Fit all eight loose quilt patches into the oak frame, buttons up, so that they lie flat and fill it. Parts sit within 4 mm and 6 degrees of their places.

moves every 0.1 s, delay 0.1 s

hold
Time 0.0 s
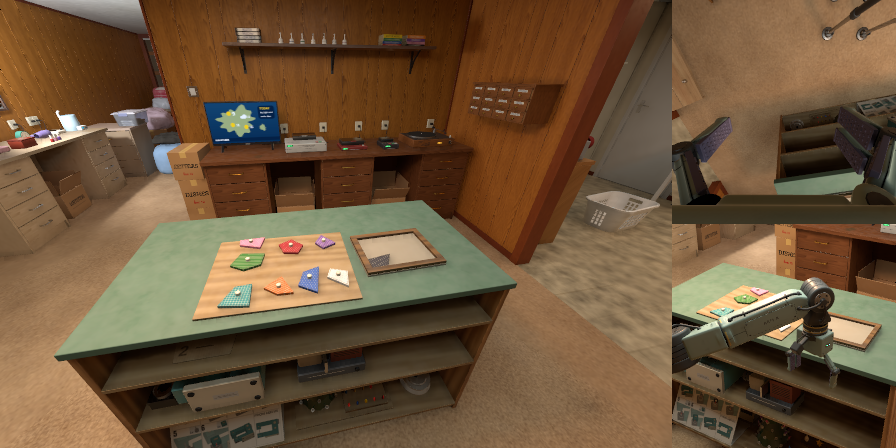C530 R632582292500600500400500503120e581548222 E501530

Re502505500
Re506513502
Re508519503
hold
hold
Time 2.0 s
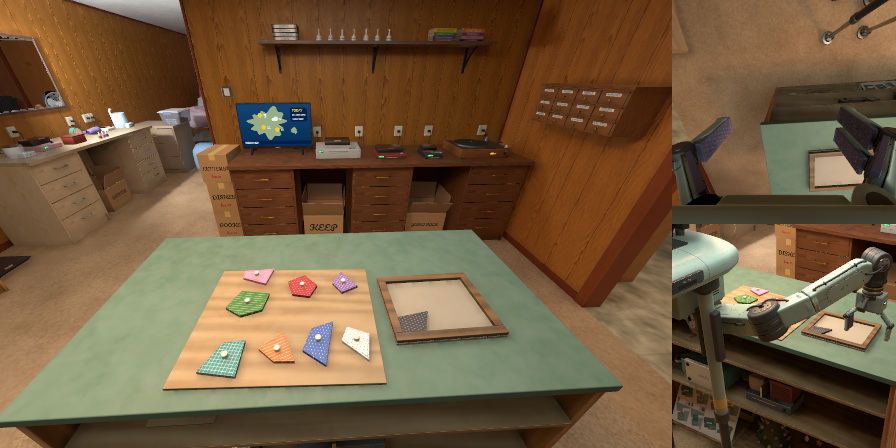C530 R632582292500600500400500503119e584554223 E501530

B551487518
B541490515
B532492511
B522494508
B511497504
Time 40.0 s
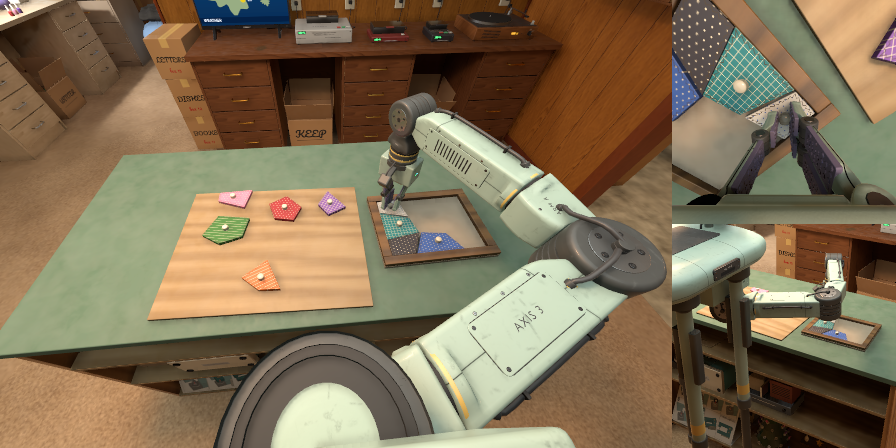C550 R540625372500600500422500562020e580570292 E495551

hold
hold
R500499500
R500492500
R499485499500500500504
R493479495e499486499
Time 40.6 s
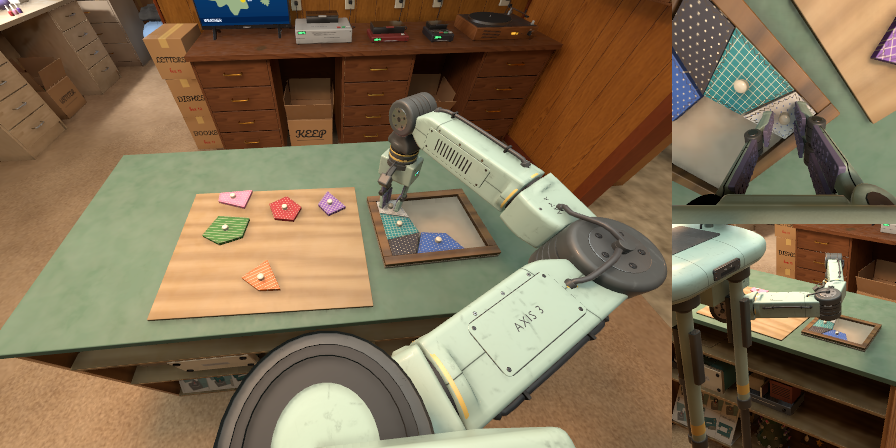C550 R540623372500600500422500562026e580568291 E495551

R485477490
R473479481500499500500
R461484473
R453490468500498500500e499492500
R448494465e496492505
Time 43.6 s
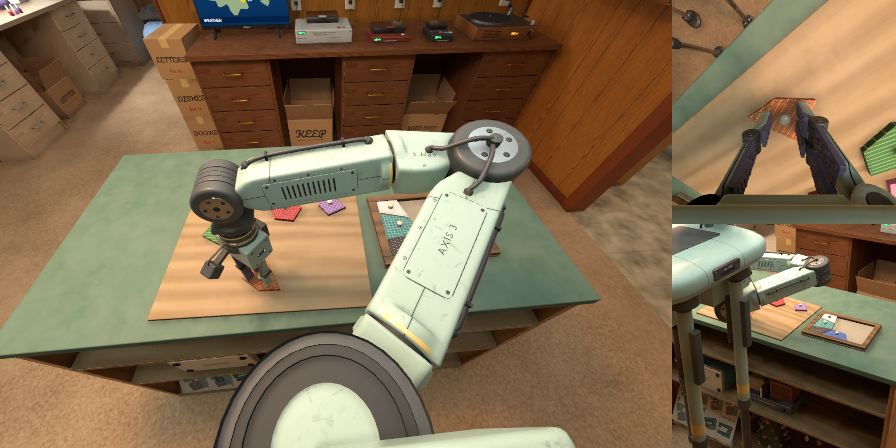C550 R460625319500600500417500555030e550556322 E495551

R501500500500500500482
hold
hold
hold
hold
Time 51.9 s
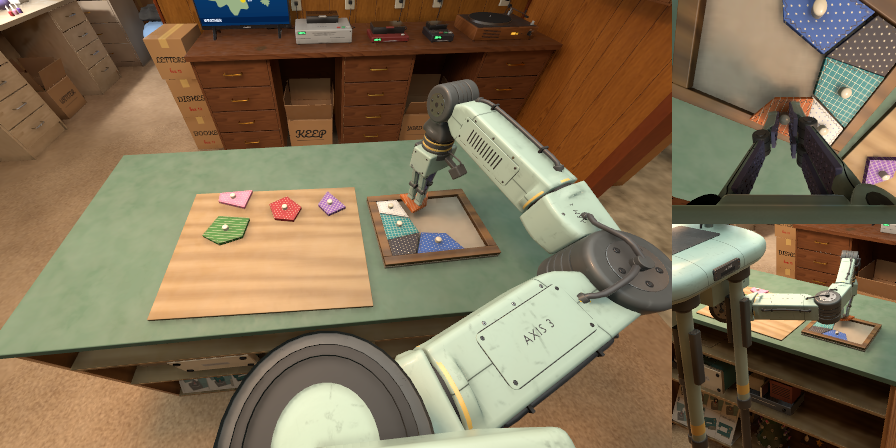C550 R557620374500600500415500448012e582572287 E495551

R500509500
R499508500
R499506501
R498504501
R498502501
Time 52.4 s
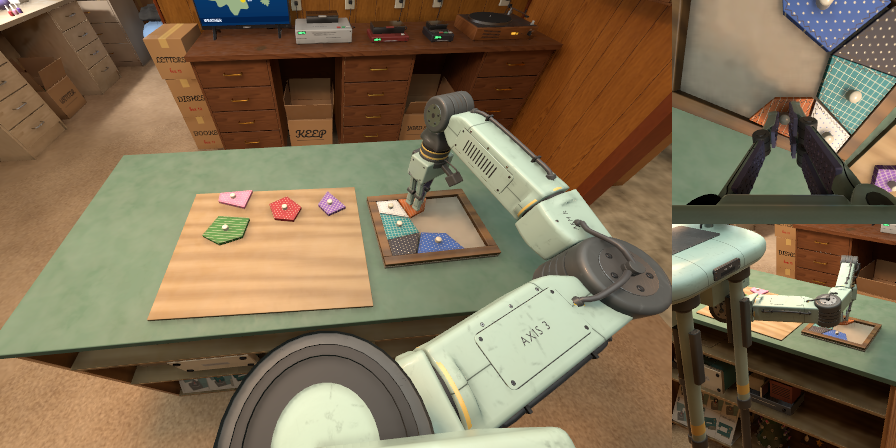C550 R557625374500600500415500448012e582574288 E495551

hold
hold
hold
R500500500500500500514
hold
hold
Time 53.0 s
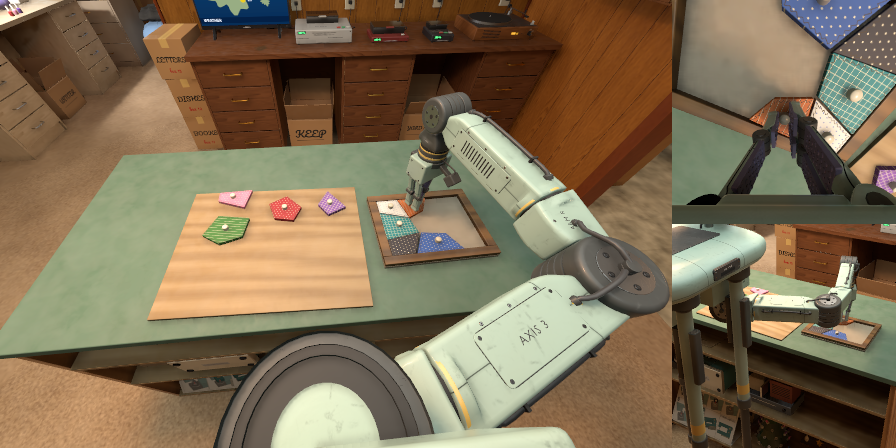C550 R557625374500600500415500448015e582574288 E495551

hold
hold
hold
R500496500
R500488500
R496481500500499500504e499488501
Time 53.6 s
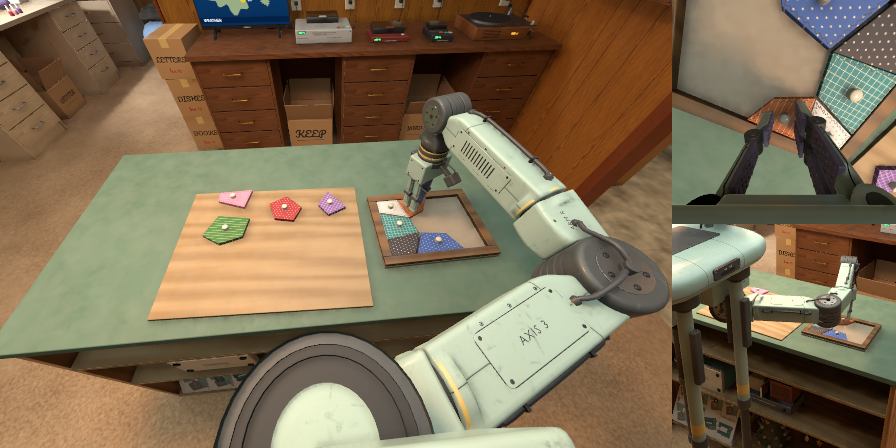C550 R557624374500600500415500448026e582573288 E495551

R489477500500497500500e497486505
R476477499500493500500e495485508
R462482499500489500500e493490512
R451488498500486500500e490493518
R443492499500485500500e488496521
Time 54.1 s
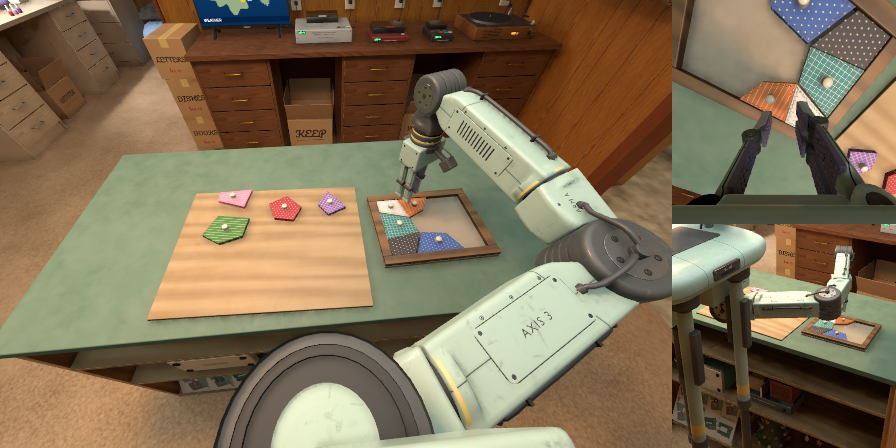C550 R545613374500600500421500438030e579567293 E495551

R441497498500484500500e486497523
R440499498500483500500e483498526
R441500498499483500500e481498527
R440500499499483501500e478499529
R440500499500484501500e476500529
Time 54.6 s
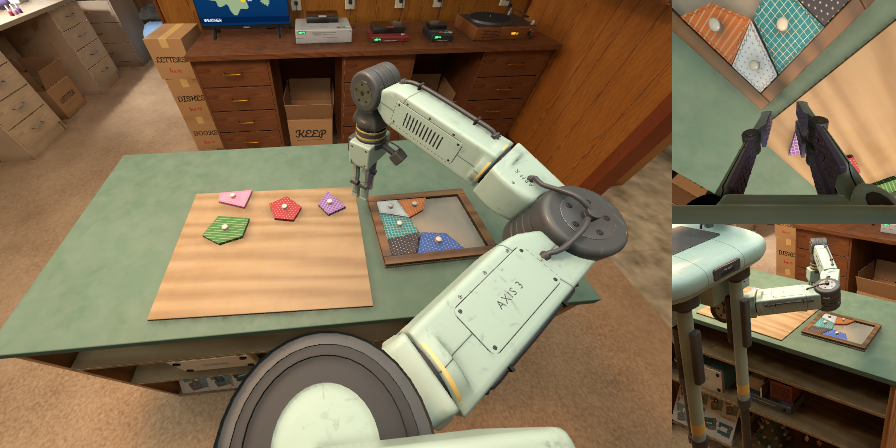C550 R515612373501600500443500418030e570566306 E495551

R440500498500483501500e474501529
R439500498500483500500e470499530
R441501498500484500500e468500529
R443502498500484501500e467500527
R448502499500485501500e467499524
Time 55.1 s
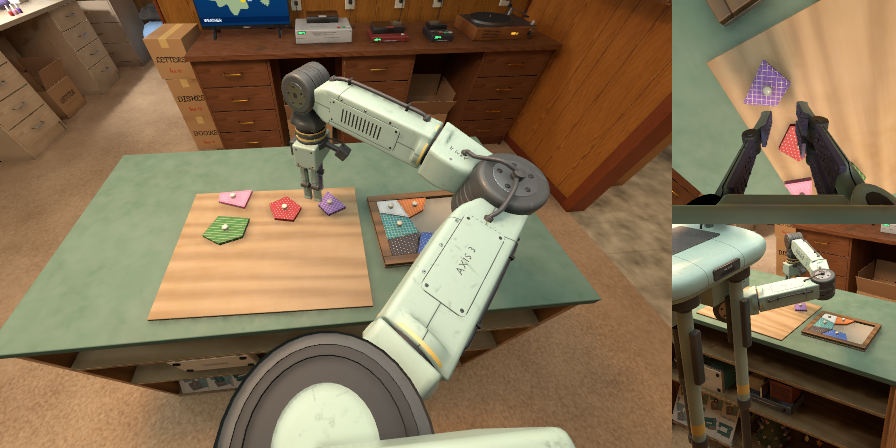C550 R484612373501600500469500405030e554565322 E495551

R458502499500488500500
R470502499500492500500
R483502499501495501500
hold
R499500500
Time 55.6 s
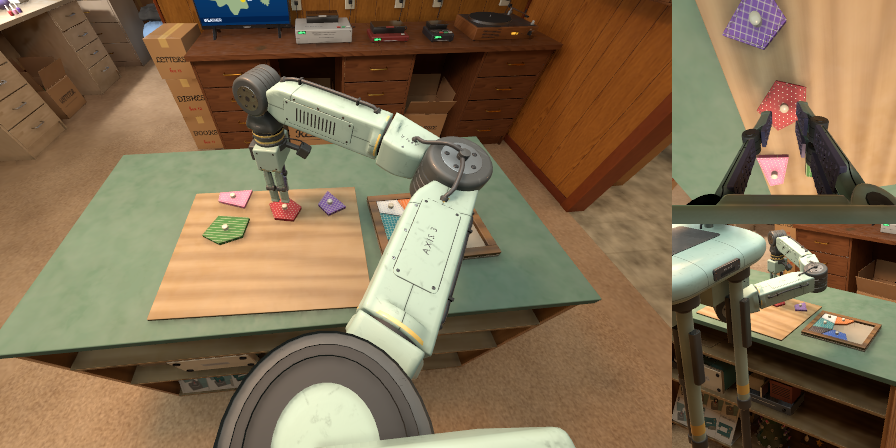C550 R467613372500600500485500401030e545565328 E495551

hold
hold
R500509500
R500519501
R500524501
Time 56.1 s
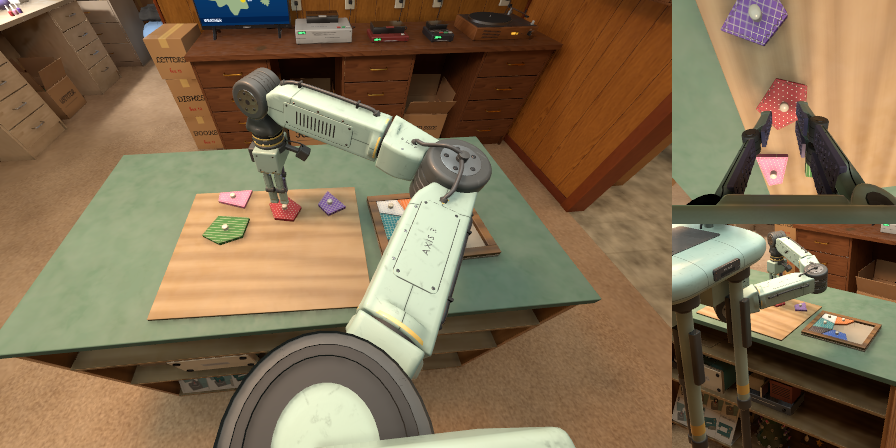C550 R467617373500600500485500401030e545568328 E495551

R500522501e501507500
R500517500e499505501
R500512500
hold
hold
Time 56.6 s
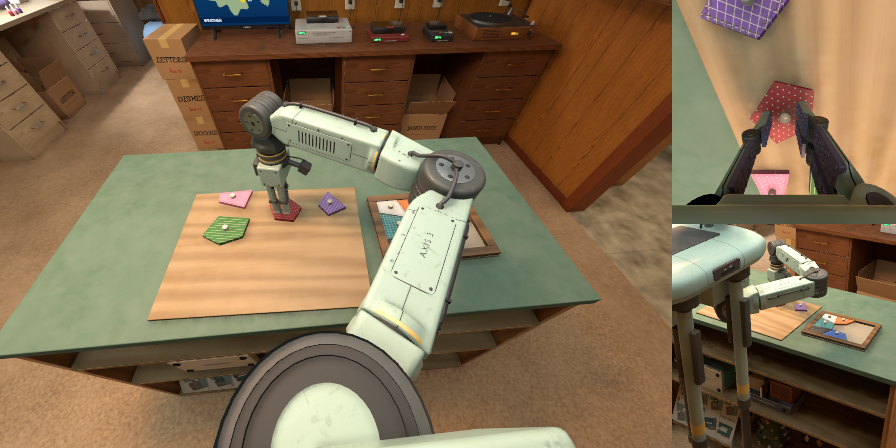C550 R467625373500600500485500401030e545571328 E495551

R500500500
R500500500500500500481
hold
hold
hold
hold
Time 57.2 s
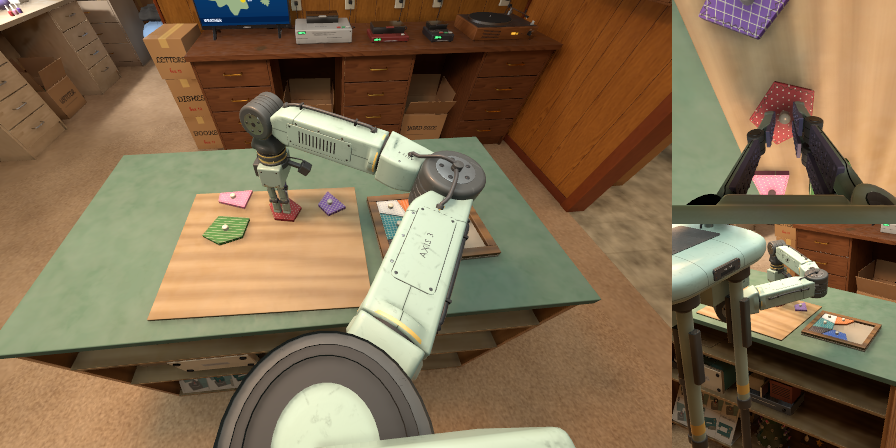C550 R467625373500600500485500401014e545571328 E495551

hold
R500497500
R500491500
R500484500
R500479500
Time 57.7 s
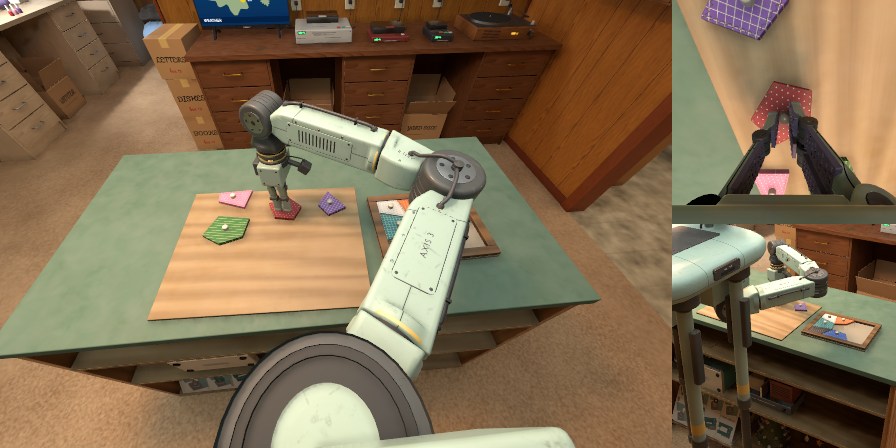C550 R467623373500600500485500401012e545570328 E495551

R500482500
R500491500
hold
hold
R506495499500505500500
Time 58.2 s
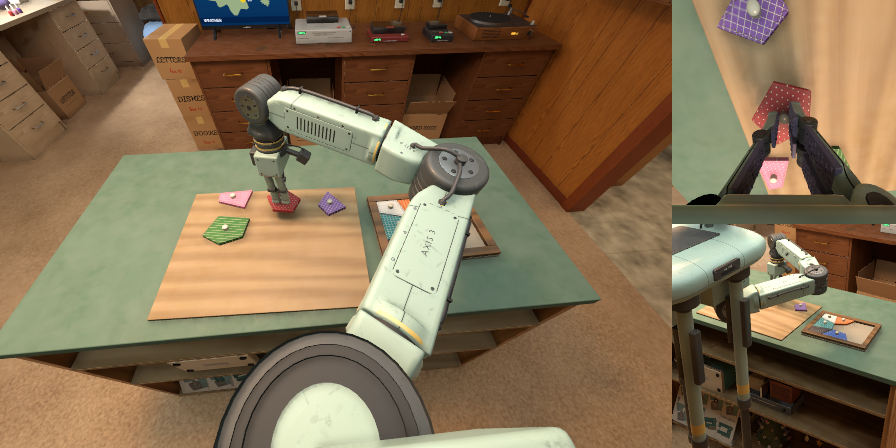C550 R467617373500600500485500401012e545568328 E495551

R515490498500511500500e510492493
R528488497500520500500e520489486
R538491496500527500500
R545495495499532500500
R549498495499535500500
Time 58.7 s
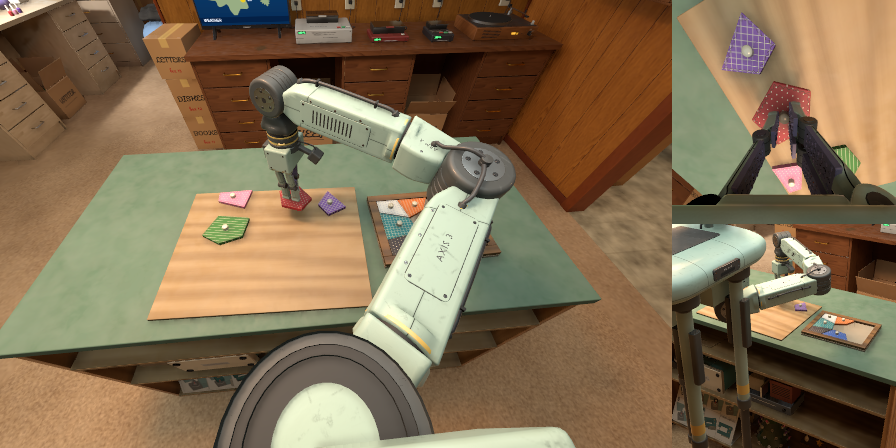C550 R480612371500600501455501411012e556565320 E495551

R551499494500537500500e532498471
R552499494500538500500e531494468
R552500494500538500500
R551500494499537500500
R551500494499536499500
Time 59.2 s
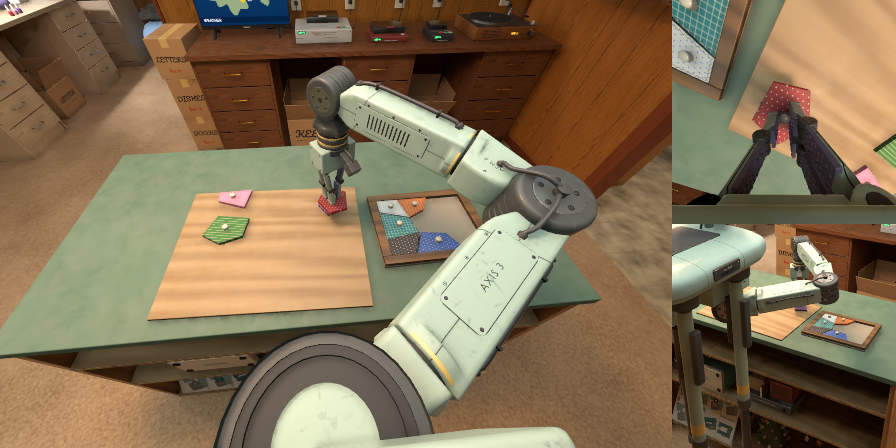C550 R506612368499600501410500457012e572564304 E495551

R551500494499536499500e521495468
R551500494500537500500e519494468
R551499495500537500500e517496469
R551500495500537500500e515499470
R552500494500537499500e513498471
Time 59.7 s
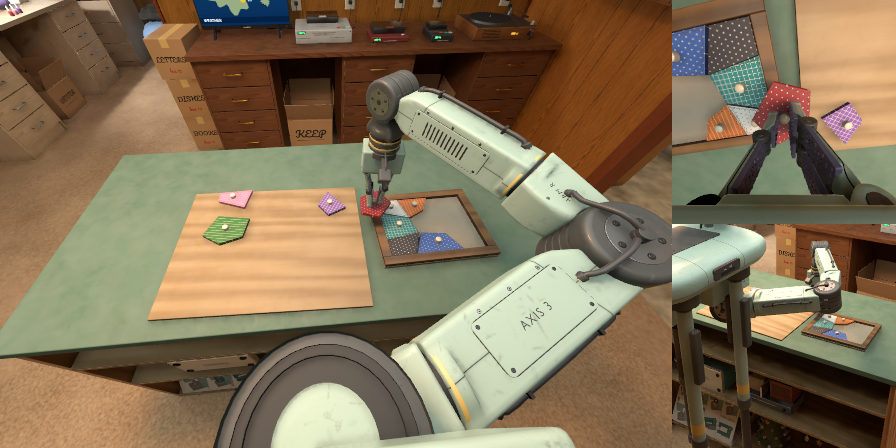C550 R532612365500600500402500521012e581563287 E495551

R551500494500537499500e511496472
R551501494500537499500e509497475
R547503495499534500500e507499479
R542504495500530500500e506501482
R530504497500522500500e504500487
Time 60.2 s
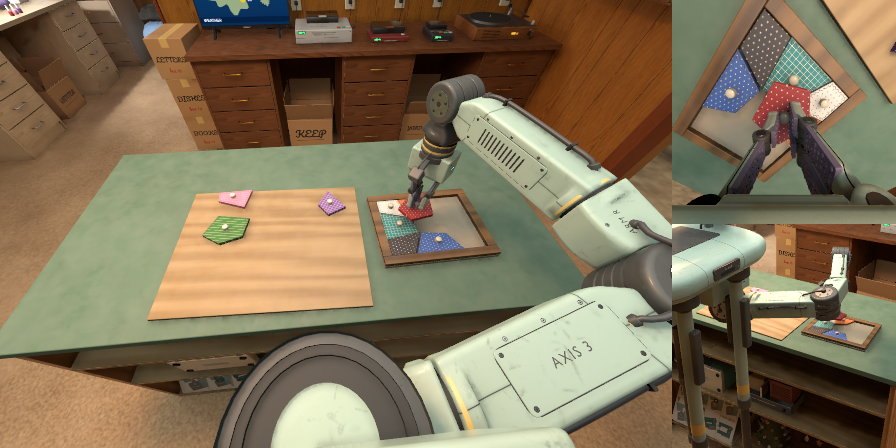C550 R557613361500600500434500575012e585562275 E495551

R520505498500515499500
R510508499500507499500
R502511499
R500508500
hold
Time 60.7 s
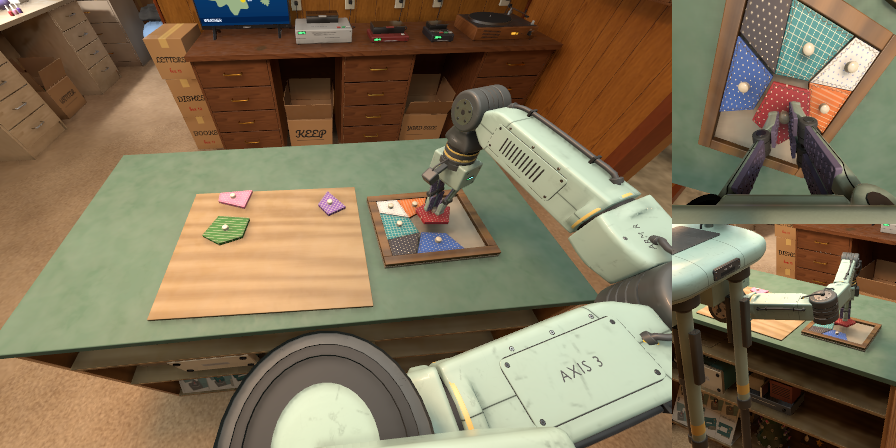C550 R564617360500600500449500586012e586564273 E495551

hold
hold
R499506499
R499512499
R500514499
R500512500
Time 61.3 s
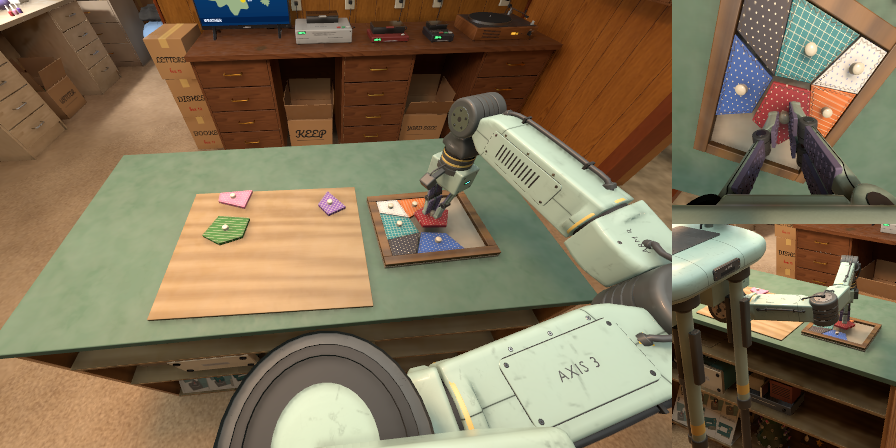C550 R564620360500600500449500586012e586566273 E495551

R500509500
R499507500
R497505499
R496504498
R497502499
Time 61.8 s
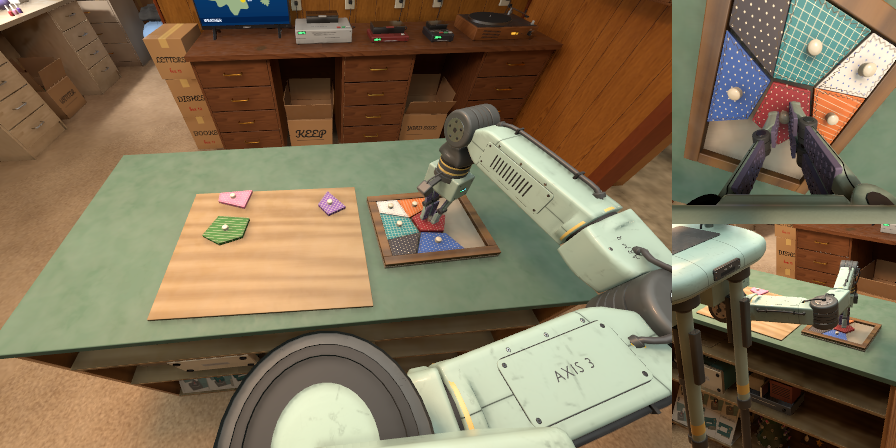C550 R564624360500600500449500586012e587568273 E495551

hold
hold
R500500500500500500514
hold
hold
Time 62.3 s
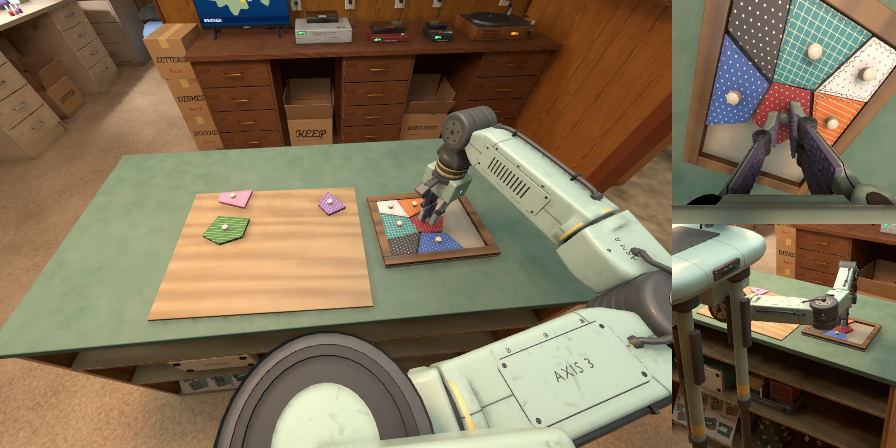C550 R563625360501600500449500586015e587568273 E495551

hold
hold
hold
R500496500
R500488500
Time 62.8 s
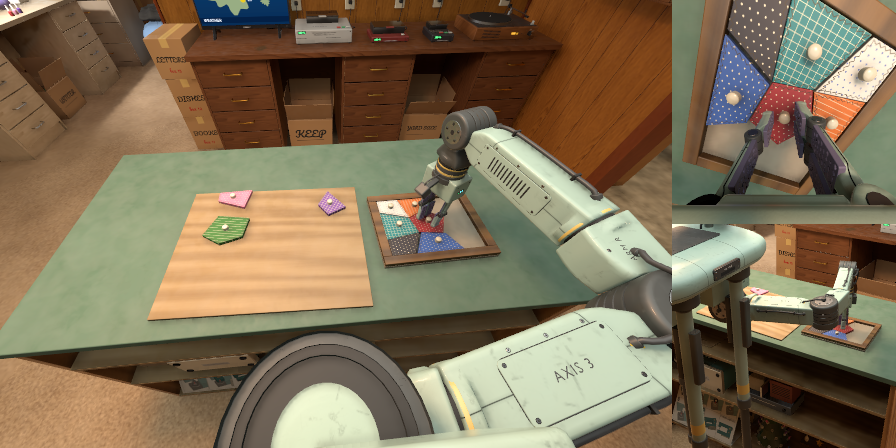C550 R563624360501600500449500586026e587568273 E495551

R496481501500498500504e498487502
R488477503500494501500
R476479506500488500500
R462482510500480500500
R451488512500473500500e489494529
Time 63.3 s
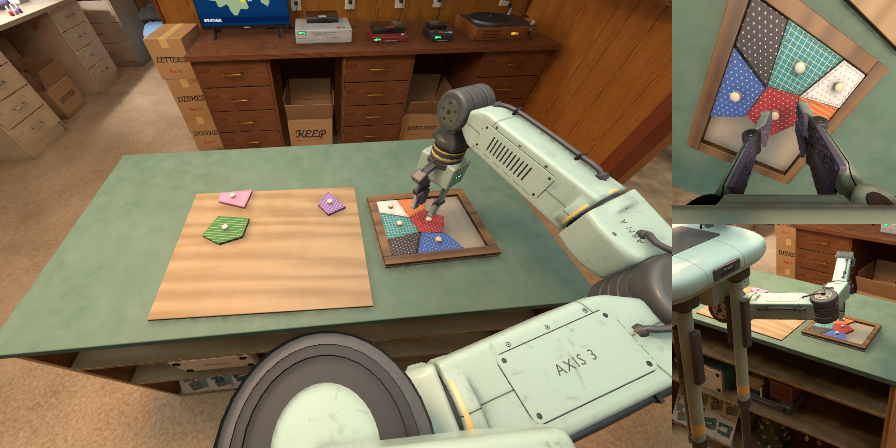C550 R554614362500600500436500577030e585563278 E495551

R442493514500469500500e486495534
R439497515500468500500e483498538
R439499515500468500500e480501540
R440500515500467501500e477502541
R439500515500467501500e474502541
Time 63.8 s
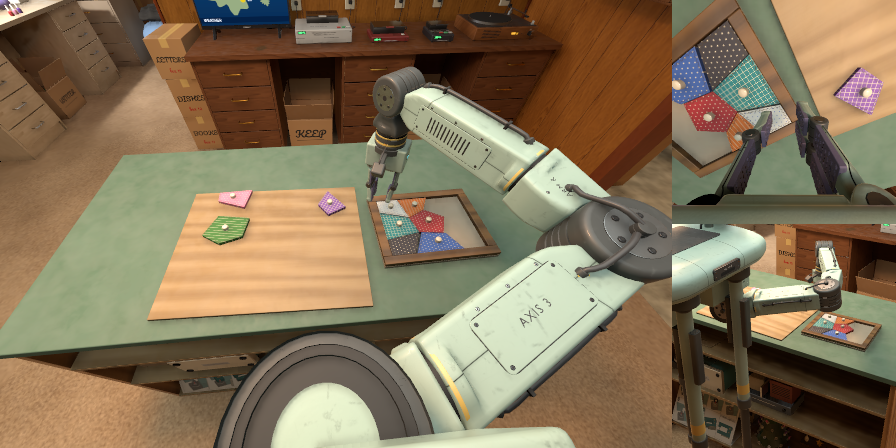C550 R524612370500600500405500530030e576562297 E495551

R442501515500469500500e472500539
R447502513500472500500e472501535
R456503511500476500500
R469503508500483501500
R483502504501491501500
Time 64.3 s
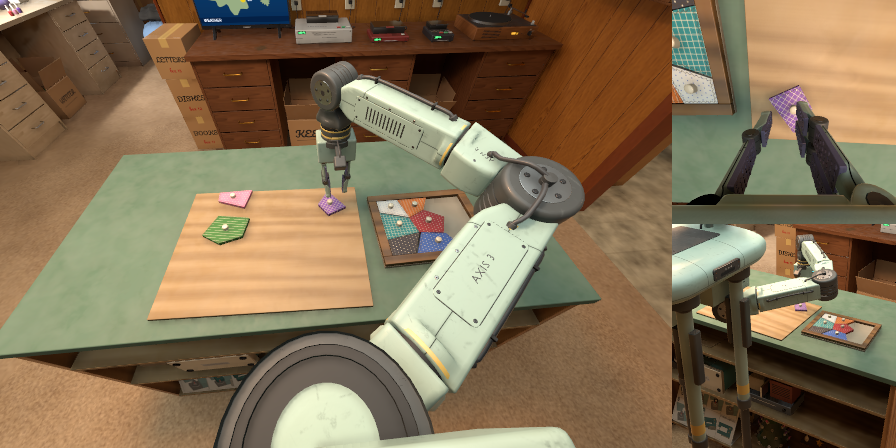C550 R500613376501600499401501485030e563563313 E495551

hold
R499500500
R500500500500500500500
hold
R500505500
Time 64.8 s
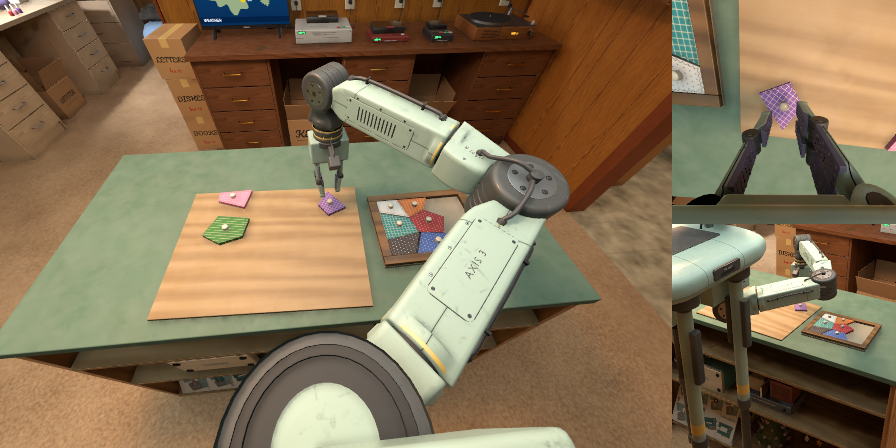C550 R498613377500600500402500482030e562563314 E495551

R501514500
R501521500
R500524500e502511500
R500520500e501507500
R500514500
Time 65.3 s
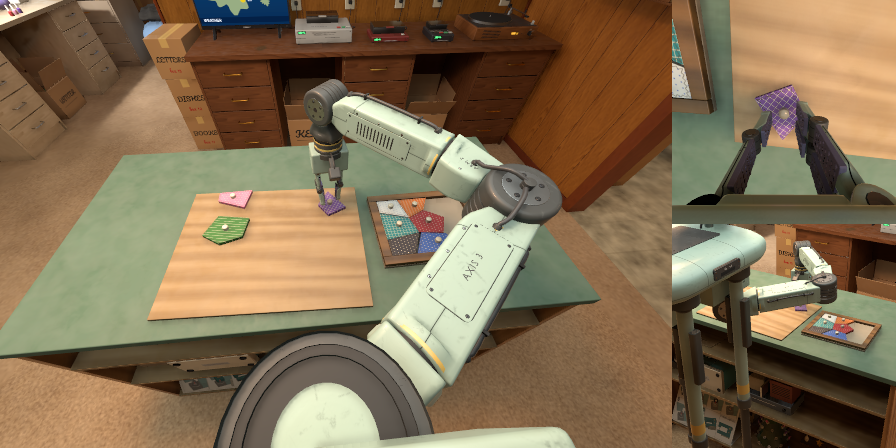C550 R498623377500600500402500482030e563568314 E495551

R500508500
R500503500
hold
hold
R500500500500500500481
hold
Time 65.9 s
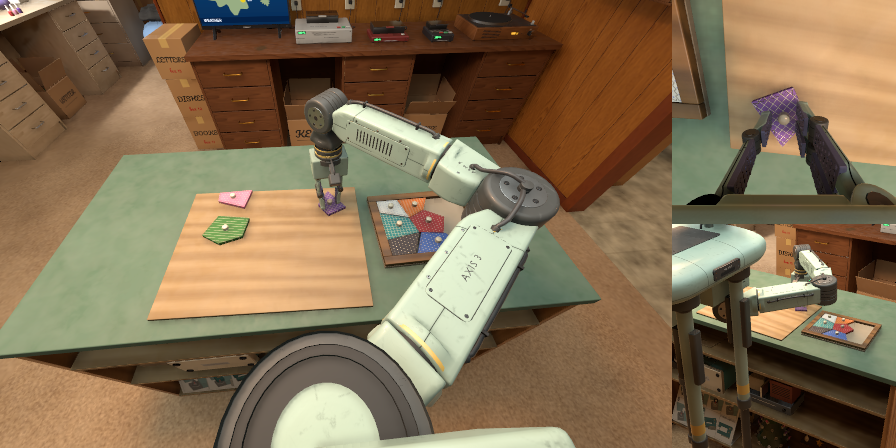C550 R498625377500600500402500482029e563569314 E495551

hold
hold
hold
hold
R500497501
R500491501
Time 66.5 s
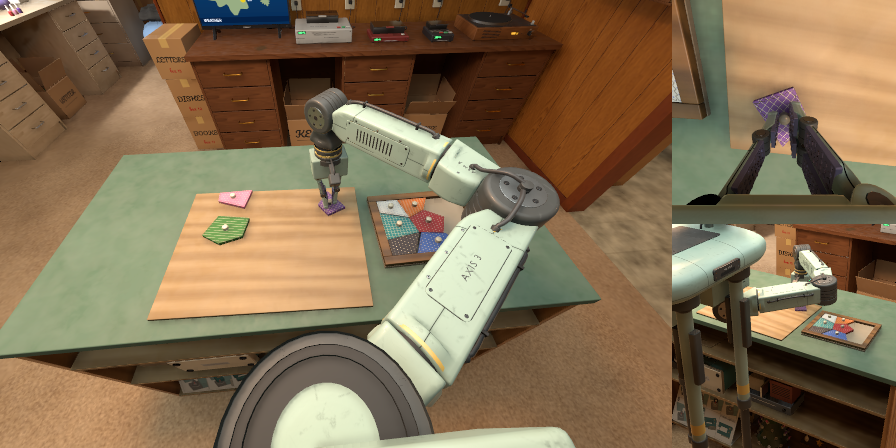C550 R498625377500600500402500482012e563568314 E495551

R500484500
R500479499
R500482500
R500490500
hold
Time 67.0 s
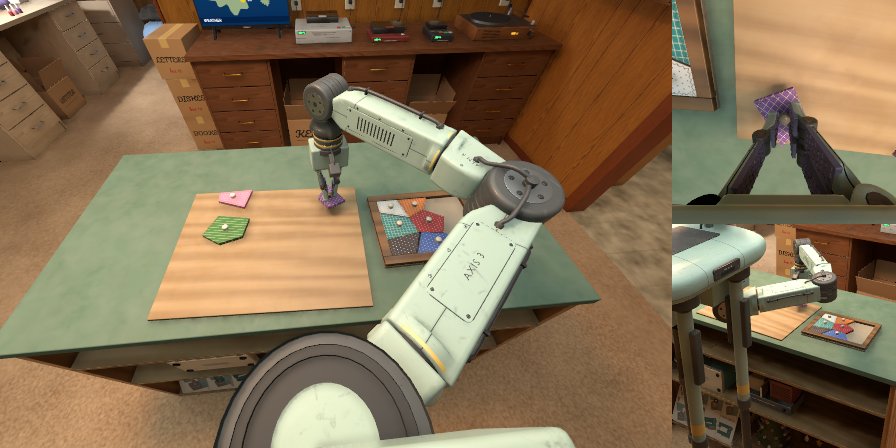C550 R498617377500600500402500482012e563565314 E495551

hold
hold
R507495500500503500500
R516490500500506500500e507493492
R531489500500512500500e514491484
R543492499500516500500e519494478
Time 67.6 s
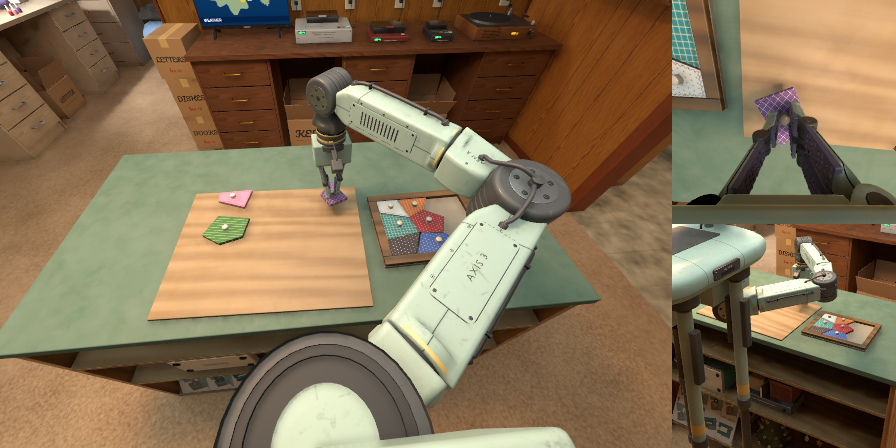C550 R502614377500600500401500487012e565563311 E495551

R553495499500520500500e521498475
R556497499500521500500e521499473
R557499499500522500500e519498473
R558500499500522500500e517501475
R559500499500523500500e515500476
